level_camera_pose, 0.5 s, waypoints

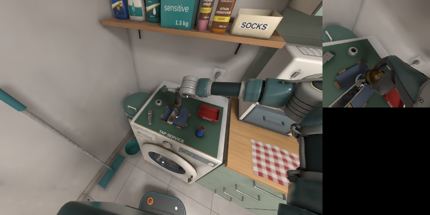R 101 465 456, 1 100 0, 2 0 100, 40, tips 15 20 124, 23 75 125, 6 74 125, -10 43 56, -22 42 51. Base. Head 12 48. Camera 603, 0 75 67, 100 0 0
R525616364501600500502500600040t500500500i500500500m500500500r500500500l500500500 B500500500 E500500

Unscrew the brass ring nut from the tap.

R525616363500600500475500597027t500499500i500501500m500501500
